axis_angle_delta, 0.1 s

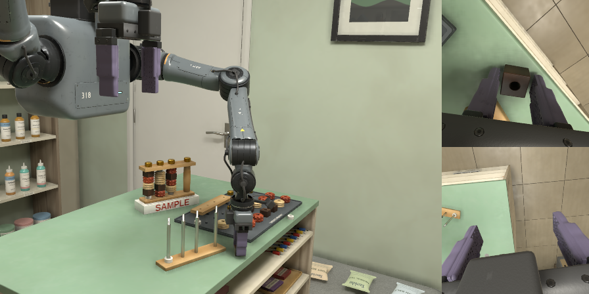R 511 -428 515, 0 0 -100, 0 -100 0, 94. L 493 111 21, 0 0 -100, 54 -84 0, 41. Base. Camera 926 -976 563, -41 89 -20, 90 43 4

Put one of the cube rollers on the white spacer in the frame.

right position: 0.0 0.0 0.0
left position: 0.0 0.0 0.0; rotation: -0.04 -0.95 -0.31 0.1; gripper: 0.1
base: 0.0 0.0 0.0
